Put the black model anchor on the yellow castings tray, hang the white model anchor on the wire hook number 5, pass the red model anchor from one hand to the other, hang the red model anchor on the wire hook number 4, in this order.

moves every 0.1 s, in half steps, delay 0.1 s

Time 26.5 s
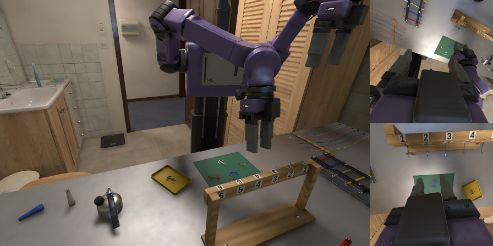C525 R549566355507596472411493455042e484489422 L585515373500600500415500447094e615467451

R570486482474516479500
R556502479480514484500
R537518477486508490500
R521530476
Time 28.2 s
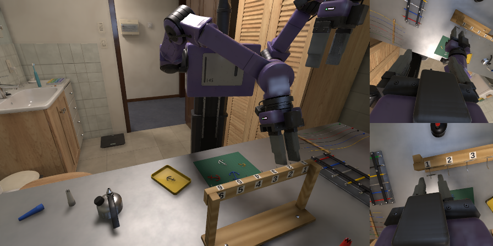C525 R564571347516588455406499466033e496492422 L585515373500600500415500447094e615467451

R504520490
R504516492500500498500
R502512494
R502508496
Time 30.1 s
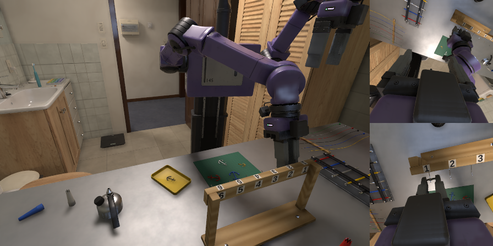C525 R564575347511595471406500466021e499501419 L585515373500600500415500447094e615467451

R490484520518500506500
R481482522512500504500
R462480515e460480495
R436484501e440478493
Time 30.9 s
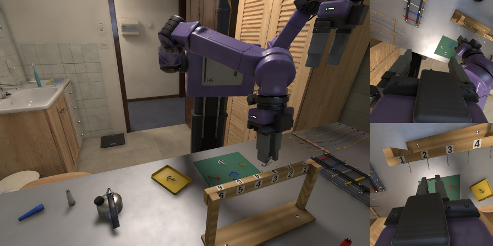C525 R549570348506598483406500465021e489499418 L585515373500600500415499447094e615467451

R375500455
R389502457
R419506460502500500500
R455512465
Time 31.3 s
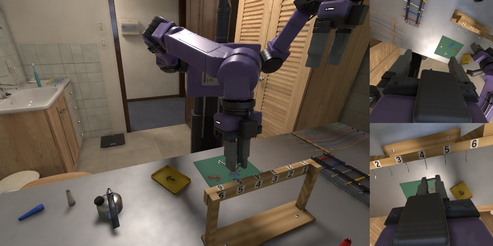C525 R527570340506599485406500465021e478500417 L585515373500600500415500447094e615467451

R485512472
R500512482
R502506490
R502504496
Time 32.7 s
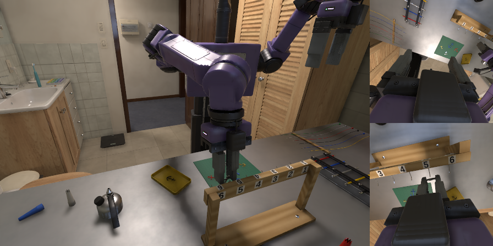C525 R522573334506599485406500465021e479505415 L585515373500600500415500447094e615467451

R502506490
R502506490496500498500
R504508488488500496500
R504508488478500491500
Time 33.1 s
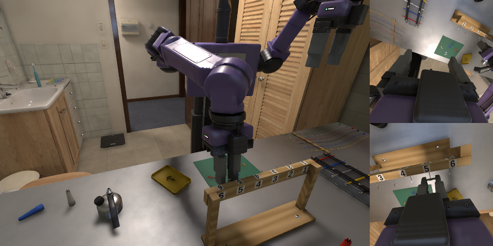C525 R523574332506599484406500466021e481507415 L585515373500600500415500447094e615467451

R504506488468500487500e446472513
R502504490464500485500
R502502494468500487500
R502502496478498491500
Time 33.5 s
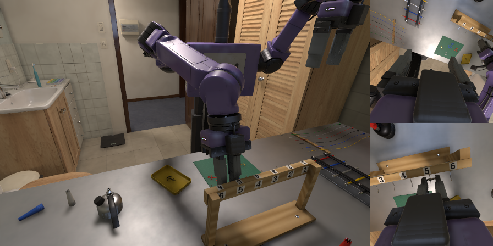C525 R523575330512594469406500466021e473503416 L585515373500600500415500447094e615467451

R502502498488500496500
hold
hold
hold
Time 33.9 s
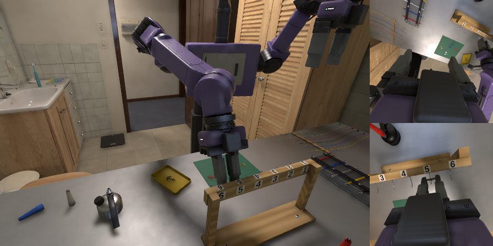C525 R524576330515590459406501466021e470500418 L585515373500600500415500447094e615467451

R498500500500500500510
hold
hold
hold
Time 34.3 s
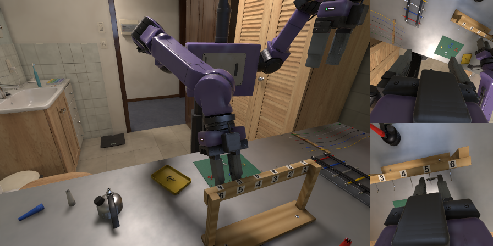C525 R523576330515590459406501466031e470500418 L585515373500600500415500447094e615467451

R500498502
R500490504
R498480508
R494464516500498500500
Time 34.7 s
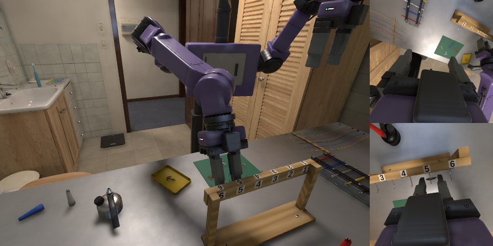C525 R523575330515590459406501466031e470500418 L585515373500600500415500447094e615467451

R489448524502496500503 L498502500
R485432530504492500500 L490510500500496500500
R483422534508486502500e463474523 L478524497500490500500
R479414534512476504500 L456550495500482500500
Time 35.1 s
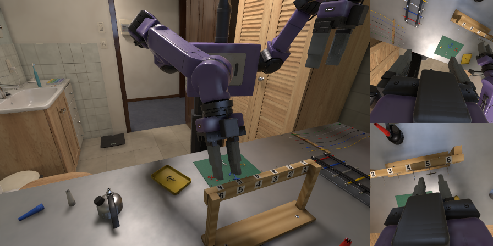C525 R522567333516590460407501464034e466495421 L585516373500600500415499447094e614467451

R475408533516466504500 L436572491500474500460
R471404533520460504500 L420590490500466500460
R471402533522458505500 L414598488500462500464
R469402535522456507500 L412602490500462500500e443524469
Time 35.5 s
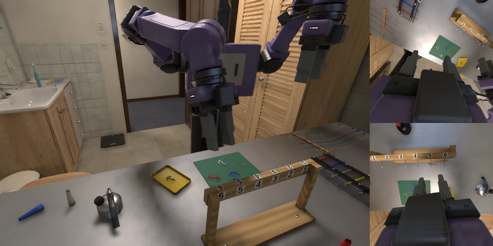C525 R518552339520593470414502449034e460491425 L575526372500600500423500436054e608469449

R471400535522456507500 L412602490500462500500
R471400535522454507500 L414602490498462500500
R471402535522456507500 L412602488498462500500
R471408533520458504500e534496493 L412602488498462500500
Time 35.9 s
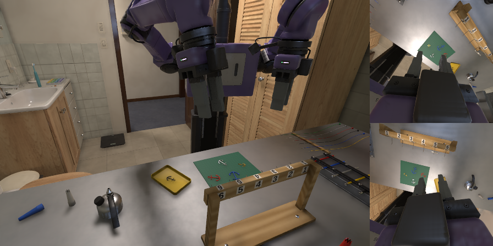C525 R513535345522597487429507429034e461489426 L560544370501600500440501420044e597473443

R473420529516464504500e536498491 L410602488500462502500e439562463
R479442522512472502500 L410602488500462502500e455572457
R488462514508482502500 L410602488498462502500e465584451
R494480506506490502500 L412600488498462500500e469594453
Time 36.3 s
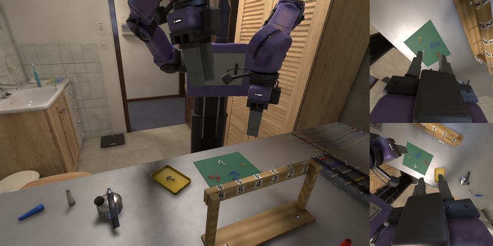C525 R508520350521598502446513417034e466488425 L545562368501600501460501408044e586484437

L418598490498464500500e469600457
R500498502 L430594492498470502500e469594467
L446588493498476502500e468584479
L466578495e478568485
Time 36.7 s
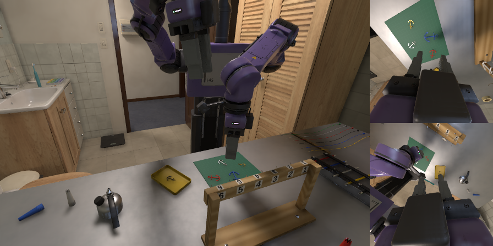C525 R507518351520598505450515415034e469488424 L531579366501600501480501402044e580500429

L484568496498492500500e490556488
L494550498
L500534498
L500518500
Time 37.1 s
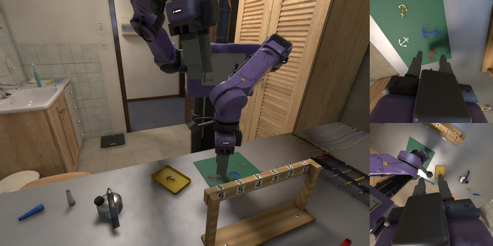C525 R507518351520598505450515415034e469488424 L527591366501600501487501401044e578511427

hold
hold
hold
hold
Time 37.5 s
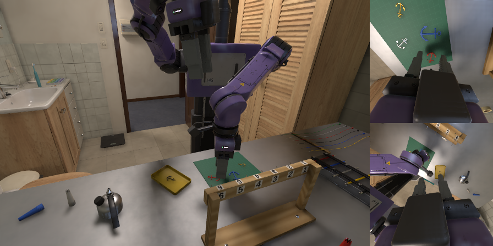C525 R507518351520598505450515415034e469488424 L526593366501600500487500401044e578512427

L500502498
L500506498
L500514498
L500522498
L500526498
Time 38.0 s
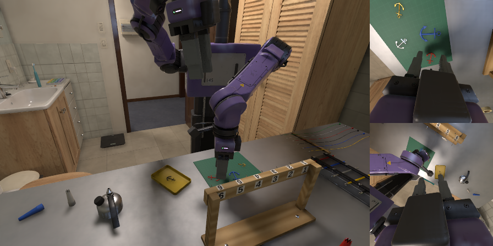C525 R507518351520598505450515415034e469488424 L526594365501600500487500401044e577513426

L500524498
L500520498
L500516500
L500510500
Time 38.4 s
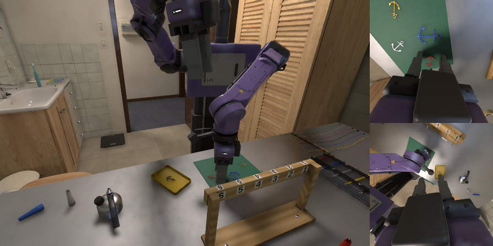C525 R507518351520598505450515415034e469488424 L526599365501600500487500401044e577516426

L500506500
hold
hold
hold
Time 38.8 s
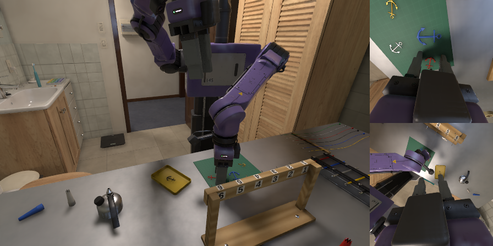C525 R507518351520598505450515415034e469488424 L526600365500600500487500401044e576517426

L500500502500500500480
hold
hold
L500500500500500500496
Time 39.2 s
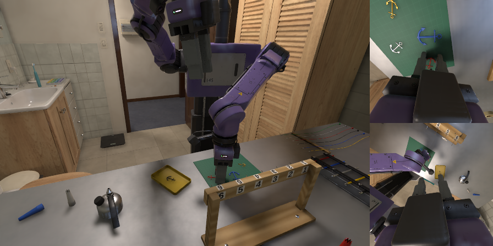C525 R507518351520598505450515415034e469488424 L526600365500600500487500401027e576517426

L500496498
L500488500
L500472500500500502500
L502454500
L504442500502500506500
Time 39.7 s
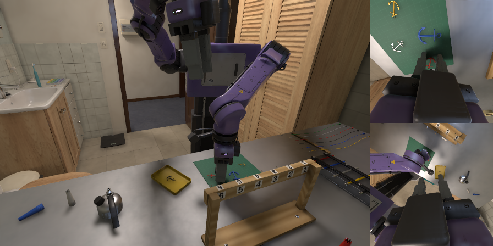C525 R507518351520598505450515415034e469488424 L526597365500600500487500401027e577516426

L506436502506500512500
L508438504509502522500
L510442506515504532500
L512444508517504538500e580478484
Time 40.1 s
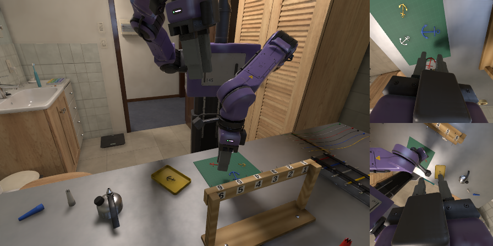C525 R507518351520598505450515415034e469488424 L527587365492600503486502401027e581508426

L514446508519504542500
L514446508519504544500
L514448508519504546500
L512446508519504544500
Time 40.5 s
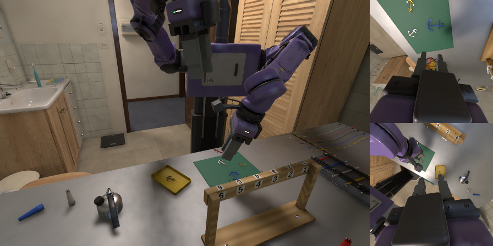C525 R507518351520598505450515415034e469488424 L529577367468594513482508402027e595505424

L512446508519504544500
L512446508521504544500
L512448510521504546500
L512446508519504546500
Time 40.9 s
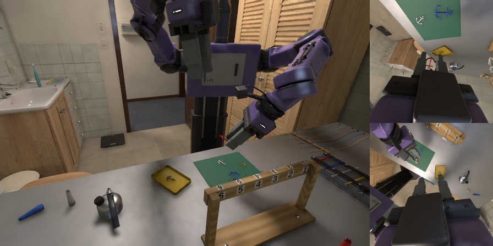C525 R507518351520598505450515415034e469488424 L531568368445580524477514404027e607507423

L512446510519504546500
R504500504 L510444510519506544500
R510498508 L510444510519506544500
R522496519 L510444510519504544500
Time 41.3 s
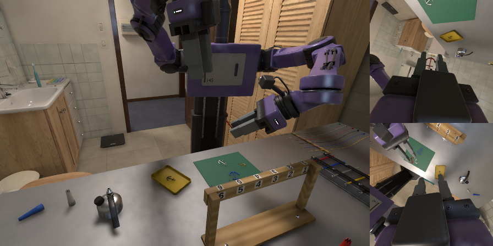C525 R508518351520598505450515415034e469488424 L533558370427559534471517406027e616512422

R537494531 L510444510519504546500
R553494541 L510442510519504546500e526544501
R563494549 L510442510519504546500e520546498
R565494550 L510442510519504544500e518546500
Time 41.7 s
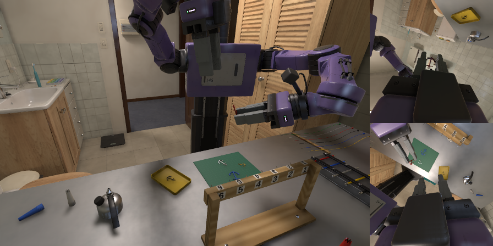C525 R514517357520598505450514415034e467486426 L535548371415533541464518409027e621518422

R565494552 L510442510519504544500
R563494551 L508442512519506544500
R565492552 L508442512519506546500
R561494549 L508442512519504544500
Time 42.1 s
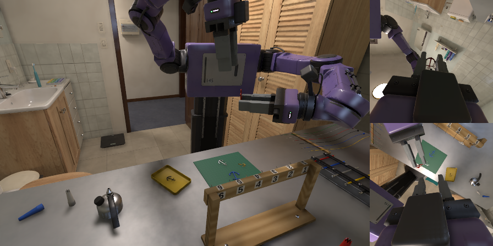C525 R525516365520598505450514415034e467482429 L537538373411505545456517412027e624525423

R557494543 L508448510517504540500
R545496535e508492504 L506456508515504532500
R531496525 L504470506509504522500
R518498514 L500482502506502514500
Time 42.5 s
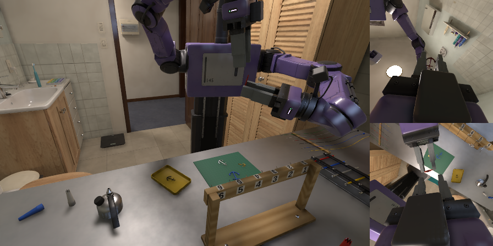C525 R535515373520598505450514415034e469479431 L538530375414481546451515414027e625530423

hold
hold
hold
R500504500500500500496
R502510500500498500500
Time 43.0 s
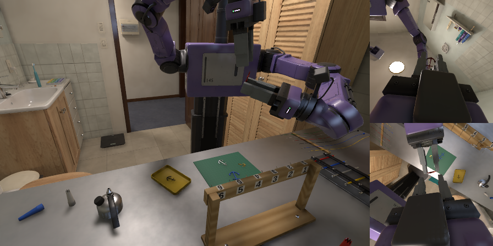C525 R536515374520598505450514415034e469479431 L538528375415476546450514415027e624532423

R502520500
R506528502500496498500
R506532502500496498500
R506530502500496498500
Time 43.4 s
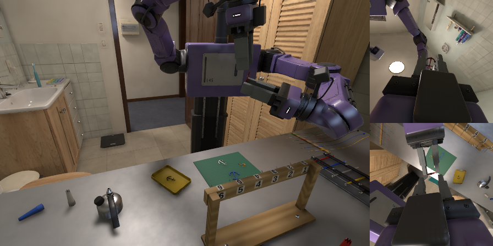C525 R537518374520598505451515414034e469479431 L538528375415476547450514415027e624532423

R504526502
R504522500500498500500
R504516500
R504510500
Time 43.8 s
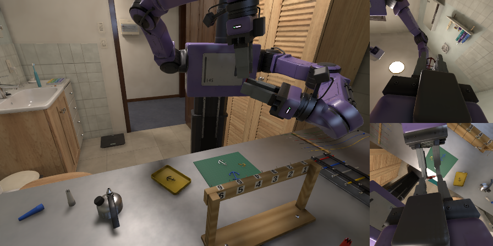C525 R538523374521598506453515413030e467481430 L538528375415476547450514415027e624532423

hold
hold
hold
R500500502500500500485
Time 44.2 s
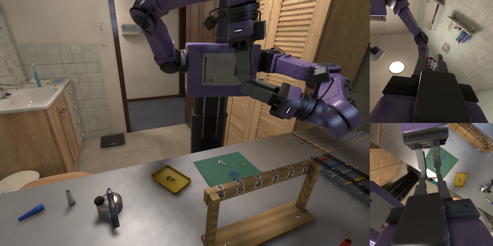C525 R538524374520598506453515413030e468481430 L538528375415476547450514415027e624532423

hold
R500500500
hold
hold
R500500500500500500496
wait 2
L500500502500500500515
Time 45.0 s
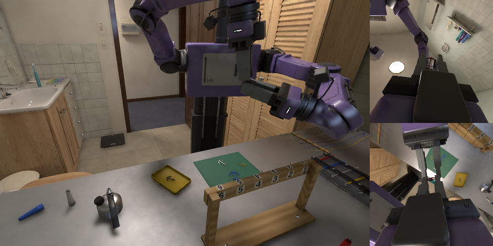C525 R538524374520598506453515413018e468481430 L538528375415476547450514415027e624532423

hold
hold
hold
L504500498
L508502494
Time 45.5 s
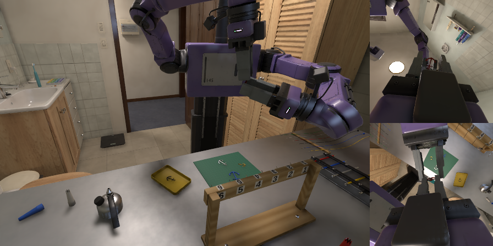C525 R538524374520598506453515413018e468481430 L538528375415476547450514415042e625532423

L518504490
L530508485
R498506496500504500500 L542512481
R496516488500508502500 L553516477
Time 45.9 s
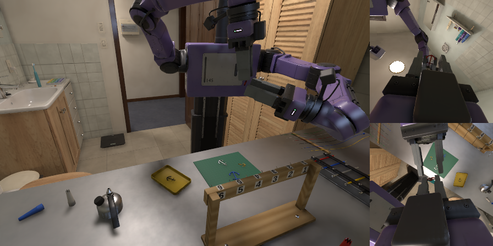C525 R538524374520598506453515413018e468481430 L542529373415476546450515415042e625532423

R493540472500518504500 L558520479
R489564454500528506500 L562522481
R485588438500540508500e513530474 L562522485
R484600430498544508500 L558522489
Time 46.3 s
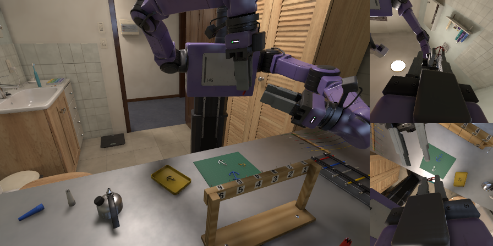C525 R537531369519598504443514419018e469482428 L552532370415476546450514415042e625534423

R484604426498548510500 L546518493
R482604426498548510500 L532514497
R482604426498548510500 L520506498
R482606424496548510500
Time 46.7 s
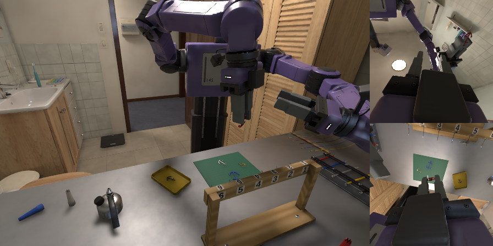C525 R534549357513599499422510438018e473489423 L559535369415476546450515415042e626536424

R486602426496546510500
R488592430496540508500e551568467
R493574442498530506500
R499552456498520504500
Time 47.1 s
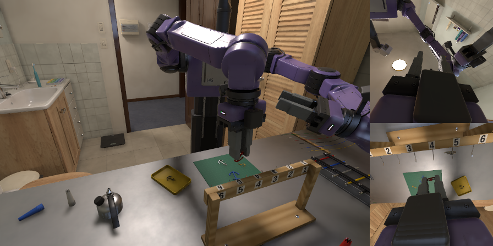C525 R531566344507600496408505460018e482498418 L560536368415476546450514415042e626536424

R505532468
R506518480
R504508488
hold
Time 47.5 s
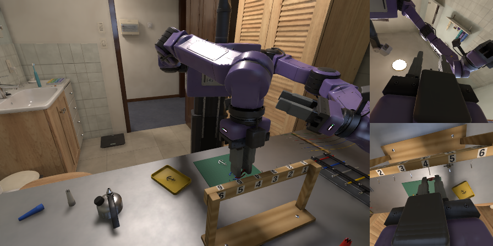C525 R532572339505600495406503466018e489507415 L560536369415476546450514415042e626536424

hold
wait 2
R502502498
R502504496
R502504494
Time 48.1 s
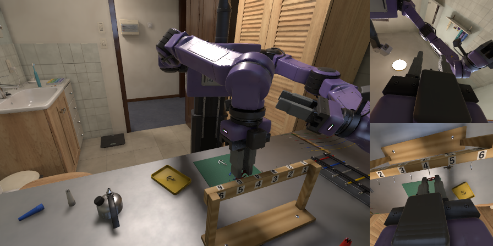C525 R532572338505600494406503466018e489508415 L560536369415476547450514415042e626536424

R502504492498500500500
R502506492
R504506490
R504508490498500498500
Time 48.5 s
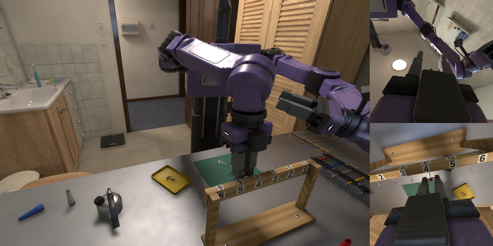C525 R533573337505600494406503466018e491510414 L560536369415476546450514415042e626536424

R504508488488500496500
R504508488478500491500
R502504488468500489500
R502502492464500485500
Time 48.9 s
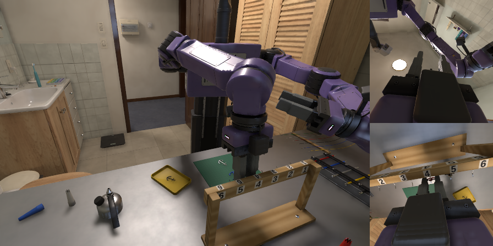C525 R533575335507599488406503466018e489509415 L560536368415476546450515415042e626536424

R502502494468500487500
R502502496478500489500
R502502498488500496500
hold
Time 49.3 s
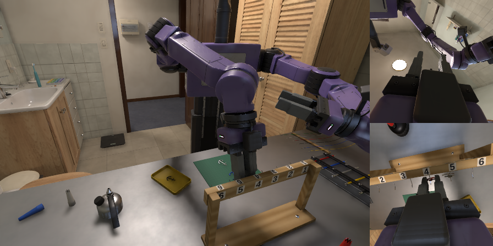C525 R534575334514594470406503465018e481500417 L560535369415476547450514415042e626536424

hold
hold
R500500500500500500510
hold
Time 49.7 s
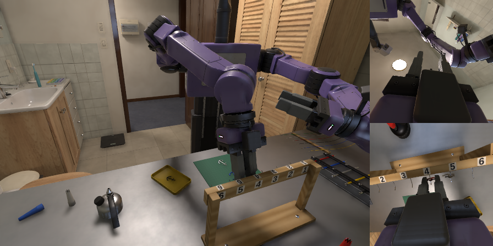C525 R534575334515594468406503465018e480499417 L560536369415476547450514415042e626536424

hold
hold
R500498500
R500492502
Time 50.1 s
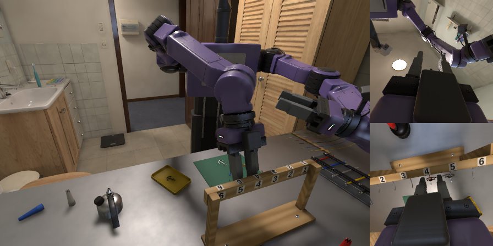C525 R534575334515594468406503465028e480499417 L560536369415476546450514415042e626536424

R498482506
R496466512
R492452518500500500531e478472513
R489438522
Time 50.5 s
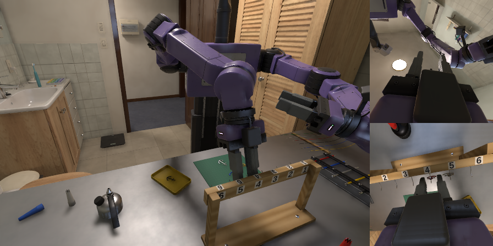C525 R534573334515594468406503465028e479497418 L560536368415476546450515415042e626536424

R487432524
R489428524
R489428524
R489434522
